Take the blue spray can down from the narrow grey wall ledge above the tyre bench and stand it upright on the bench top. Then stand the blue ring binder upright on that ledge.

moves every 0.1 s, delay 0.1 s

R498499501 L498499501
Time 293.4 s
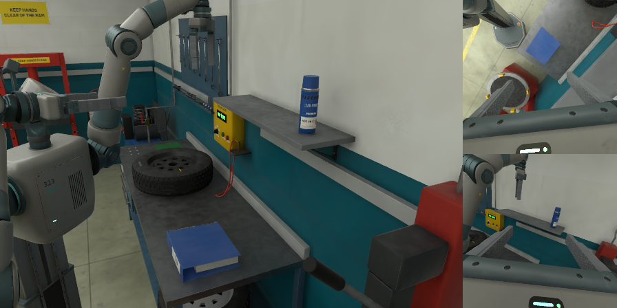C522 R423547460566507574575495434128e393609362 L473541584500600500537500593128e406516551

L507501504503501499500e512505494
L520503509509503498500e523510487
L538507514517506497500e532514481
L554510519523509495500
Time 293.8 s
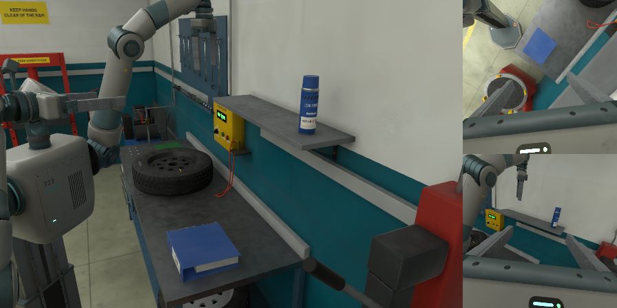C522 R423547460566507574575495434128e393609362 L477542586501600506539494592128e409517550

L564511523527512492500
L568511525529514489500
L569510527531516486500e513513465
L569509527531518483500
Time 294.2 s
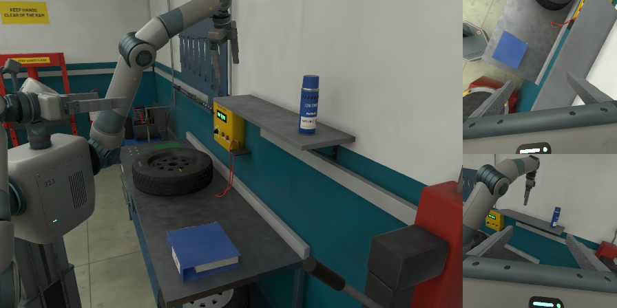C522 R424547460566507574575495434128e393609362 L499546593513593535549463579128e420523542

L567508526530520481500
L563506523529521479500
L558506518527522478500
L552505512526523477500
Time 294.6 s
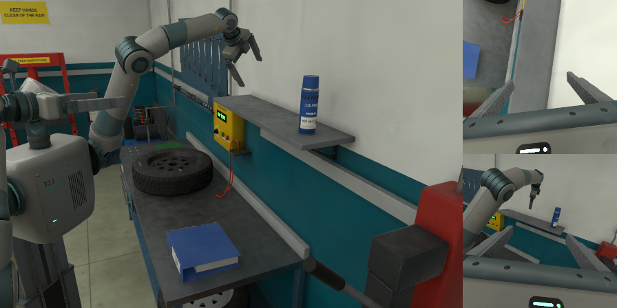C522 R423547460566507574575495434128e393609362 L522549602542570558552429547128e420526530

L545505507524524478500
L537504502524525479500
L531504498524526480500
L526504492525527481500
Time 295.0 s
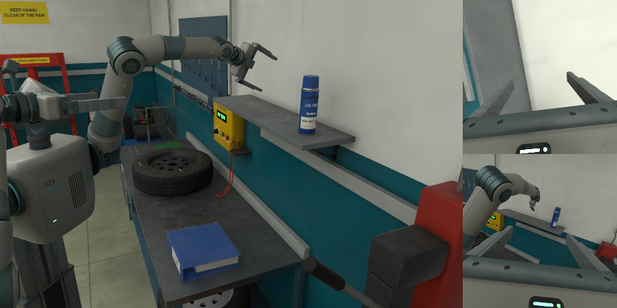C522 R423547460566507574575495434128e393609362 L539551604572538558540409510128e416526523

L521504486526529482500e493485542
L516503478528529485500e501490539
L511503471529530487500e511499527
L505503464530530490500e520507509
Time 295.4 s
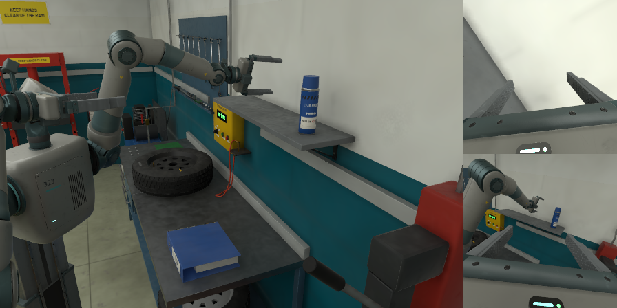C522 R423547460566507575575495434128e393609362 L546553599593506537518407469128e412521534

L500505460530531493500e526513496
L497505455531530498500e529517485
L496506454532529502500e525516486
L497507454533527507500e516511492
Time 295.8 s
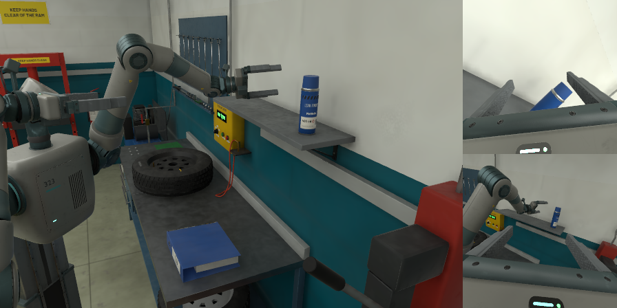C522 R424547460566507574575495434128e393609362 L547554585600492501495424435128e419524535

L499510456533525512500
L505512460533520517500
L512515464533515522500
L520517469533507525500
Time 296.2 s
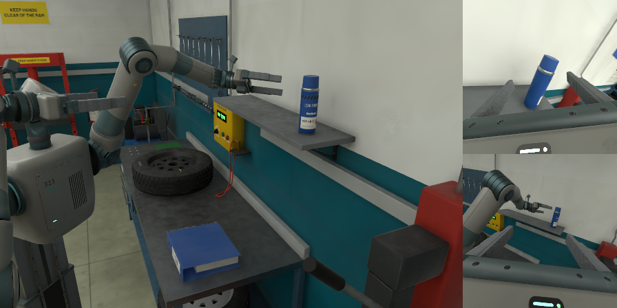C522 R423547460566507574575495434128e393609362 L548558570596512474482453413128e423527532

R500500499 L526517474533500526500
L528515481530494523500e525529466
L525513489526490519500e527531469
L519509496519490513500
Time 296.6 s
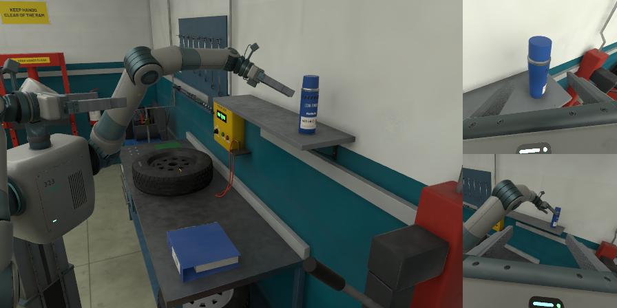C522 R424547460566507574575495434128e393609362 L558564561586549485492484402128e429533523

L512506500514492508500
L505503502508495504500
hold
hold
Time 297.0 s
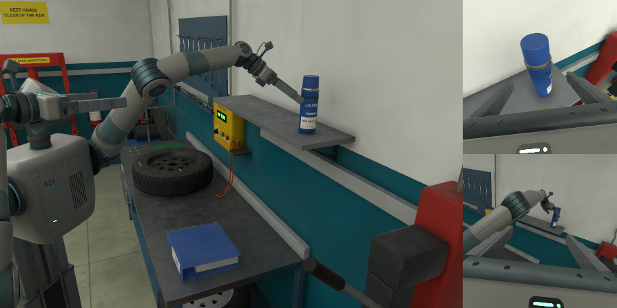C522 R423547460566507574575495434128e393609362 L562567560581558501502500400128e435541516

hold
hold
hold
hold
L498499502
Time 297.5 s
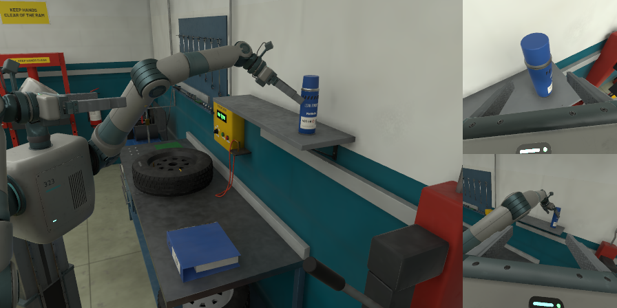C522 R423547460566507574575495434128e393609362 L562567560581558502502500400128e435542516

L497499503
R498499502
hold
hold
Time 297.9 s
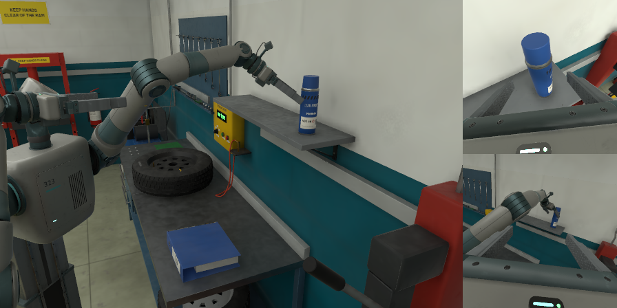C522 R423547460566507574575495434128e393609362 L562567560581558502502500400128e435542516

hold
L508504501
L517508500
L526513500
L530515500
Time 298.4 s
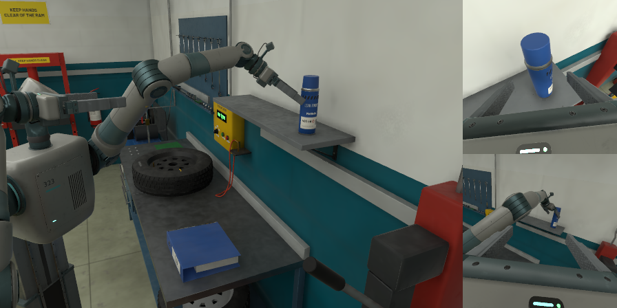C522 R423547460566507574575495434128e393609362 L564568560581558502502500400128e437543516

L531516500e526518515
L528514500
L521510501
L514507501
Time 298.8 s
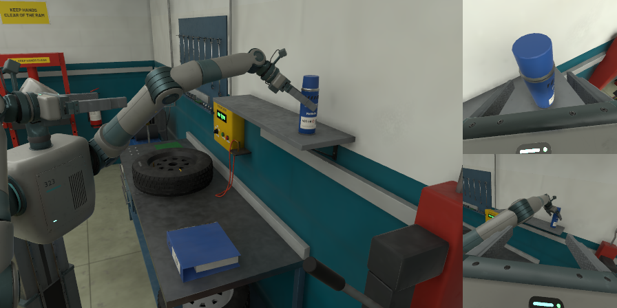C522 R424547460566507574575495434128e393609362 L575573560581559502502501400128e445549521

L507503500
hold
L500500500
L499499501500500500460
